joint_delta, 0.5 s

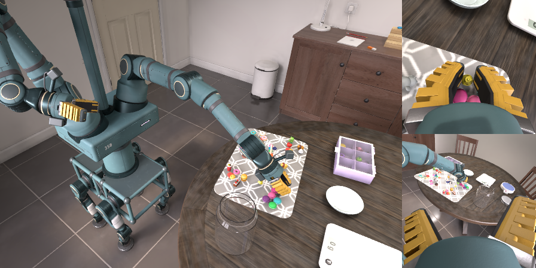R joints 26 -20 -4 139 77 54 29, 400 -250 375, 77 59 -24, 64 -66 40, 87. L joints -10 81 -16 38 138 -26 60, 871 121 47, 69 16 -70, 33 -94 11, 17. Torso joints 20. Camera 1011 -556 784, -48 62 -62, 79 61 0

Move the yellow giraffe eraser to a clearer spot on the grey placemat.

R500500500500500500500500 L380329334887424728642498
